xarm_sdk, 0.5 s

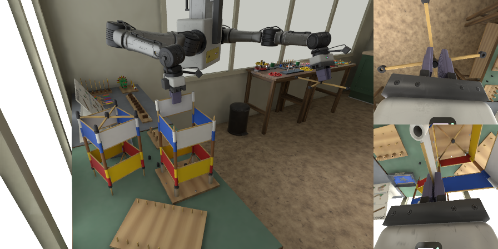R 185 -619 357, 3 4 -100, 82 -57 0, 2. L 705 -144 391, 37 -29 -88, -62 -79 1, 14. Camera 598 -1286 676, -42 77 -48, 88 48 -1
right.set_servo_cartesian([185.1, -618.8, 356.8, -179.9, -3.0, 55.1])
right.set_gripper_position(17)
left.set_servo_cartesian([705.4, -143.5, 391.1, 179.5, -28.0, -37.9])
left.set_gripper_position(130)

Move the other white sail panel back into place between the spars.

right.set_servo_cartesian([185.6, -618.4, 349.8, -179.9, 0.2, 55.0])
right.set_gripper_position(0)
left.set_servo_cartesian([705.6, -143.5, 391.3, 179.5, -28.0, -37.8])
left.set_gripper_position(0)
